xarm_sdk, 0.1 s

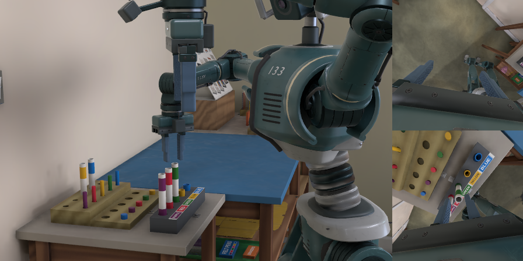R 316 -327 167, 0 0 -100, -92 -39 0, 33. L 358 402 436, 0 0 -100, 0 -100 0, 110. Base. Camera 451 1312 563, -12 -97 -19, -99 12 -1
right.set_servo_cartesian([315.5, -327.2, 166.7, 180.0, 0.0, -67.0])
right.set_gripper_position(259)
left.set_servo_cartesian([357.6, 402.1, 436.3, -180.0, 0.0, 0.0])
left.set_gripper_position(850)
base.move(0.0, 0.0, 0.0)

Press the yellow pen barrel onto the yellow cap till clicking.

right.set_servo_cartesian([350.9, -342.5, 195.7, 179.9, 0.0, -67.0])
left.set_servo_cartesian([357.8, 402.0, 436.1, -180.0, 0.0, 0.0])
base.move(-0.1, -0.1, 0.0)
